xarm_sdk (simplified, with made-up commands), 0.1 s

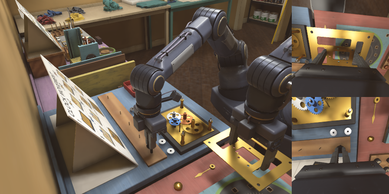R 604 1 54, 0 0 -100, -1 100 0, 11. L 431 209 105, 0 0 -100, -1 100 0, 88. Base. Camera 835 442 553, -38 -74 -55, -87 48 -5
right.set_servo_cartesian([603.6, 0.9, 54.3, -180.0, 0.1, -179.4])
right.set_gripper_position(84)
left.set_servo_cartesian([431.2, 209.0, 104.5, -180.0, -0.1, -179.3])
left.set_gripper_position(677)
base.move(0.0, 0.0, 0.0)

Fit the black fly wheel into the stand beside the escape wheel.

right.set_servo_cartesian([603.8, 1.0, 78.2, -180.1, 0.3, -179.4])
right.set_gripper_position(0)
left.set_servo_cartesian([431.1, 209.0, 105.7, -180.0, -0.1, -179.3])
left.set_gripper_position(600)
